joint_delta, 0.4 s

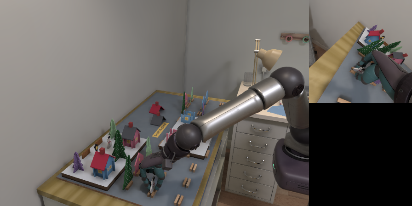R joints -58 45 -17 69 -22 44 62, 550 438 47, 0 0 -100, 100 -1 0, 11, tips 15 28 124, 23 53 125, 7 56 125, -10 40 66, -22 39 59. Torso joints 542. Base. Camera 282 1044 631, 36 -85 -39, -92 -39 0

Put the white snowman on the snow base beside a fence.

R500493501496501510495492t500508499i499497499m500496499r500500499l500500499
